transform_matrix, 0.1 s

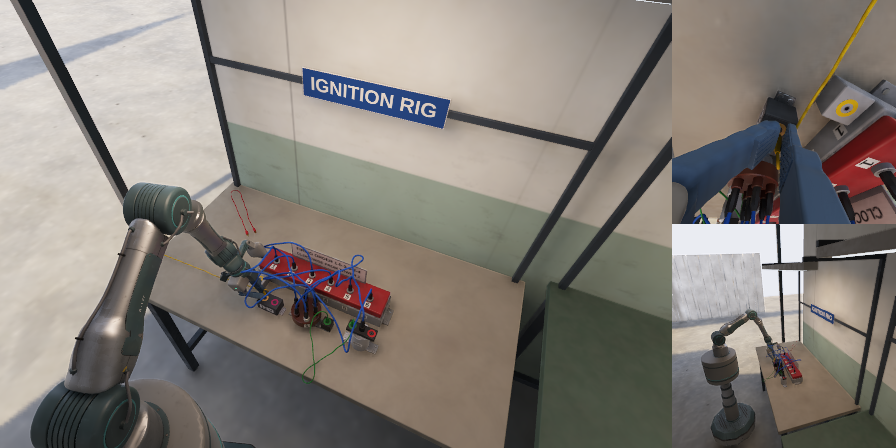R 578 -137 66, 5 -38 -92, 98 -18 13, 7. Base. Camera -141 -449 1179, 70 5 -71, 9 -100 2
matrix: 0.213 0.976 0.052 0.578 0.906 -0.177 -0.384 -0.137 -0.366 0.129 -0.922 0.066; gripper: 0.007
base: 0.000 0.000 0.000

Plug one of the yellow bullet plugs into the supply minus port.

matrix: 0.214 0.975 0.054 0.577 0.909 -0.179 -0.377 -0.136 -0.358 0.130 -0.925 0.059; gripper: 0.000
